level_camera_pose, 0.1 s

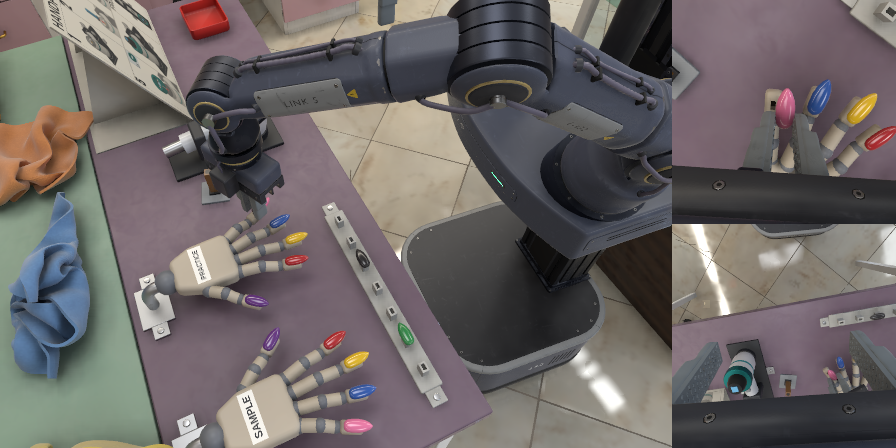R 27 389 644, 0 100 0, 33 0 -95, 110. L -153 630 468, 0 100 0, 78 0 -63, 15. Base. Camera 716, -4 82 56, 100 4 0
R507597411500600500533500405110 L462658367500600500578500437015 B500500500

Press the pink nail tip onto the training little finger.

L460660369500600500578500437000
